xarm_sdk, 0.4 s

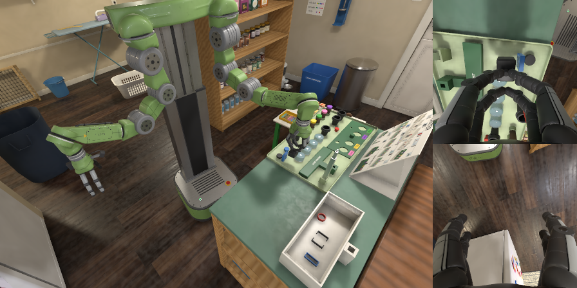R 188 -584 152, 0 0 -100, 100 -10 0, 126, tips 18 -74 147, 18 74 147, -18 74 147, -18 -74 147. L 535 294 107, 1 1 -100, -97 -25 -1, 5, tips 18 12 146, 18 -9 146, -18 -5 146, -18 6 146. Base. Camera 969 -388 853, -64 35 -69, 54 84 -8
right.set_servo_cartesian([188.4, -584.1, 152.4, 179.7, -0.3, 84.3])
right.set_gripper_position(850)
right.move_thumb(18.4, -73.8, 146.7)
right.move_index(18.4, 73.7, 146.7)
right.move_middle(-18.4, 73.7, 146.7)
right.move_ring(-18.4, -73.7, 146.7)
left.set_servo_cartesian([535.3, 293.8, 107.4, -179.3, 0.1, -75.5])
left.set_gripper_position(32)
left.move_thumb(18.4, 12.2, 146.4)
left.move_index(18.4, -8.6, 146.3)
left.move_middle(-18.4, -4.5, 146.0)
left.move_ring(-18.4, 6.2, 145.9)
base.move(0.0, 0.0, 0.0)

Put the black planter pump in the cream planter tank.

right.set_servo_cartesian([188.8, -584.0, 152.3, 179.8, -0.3, 84.3])
right.move_middle(-18.4, 73.6, 146.7)
right.move_ring(-18.4, -73.6, 146.7)
left.set_servo_cartesian([531.1, 296.2, 117.8, -179.9, 0.0, -74.9])
left.set_gripper_position(0)
left.move_thumb(18.4, -4.9, 137.2)
left.move_index(18.4, 16.6, 132.4)
left.move_middle(-18.4, 19.5, 131.0)
left.move_ring(-18.4, -17.9, 131.8)
